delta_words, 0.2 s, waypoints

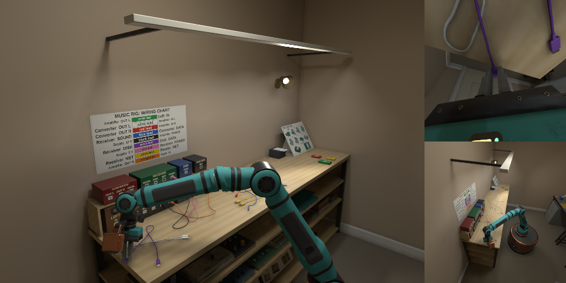R -352 702 933, -4 97 -26, 99 0 -14, 12. Camera 733, 0 24 97, 100 1 0

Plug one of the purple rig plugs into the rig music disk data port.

R right 8 up 50 away 15 tipaway 3 close 12
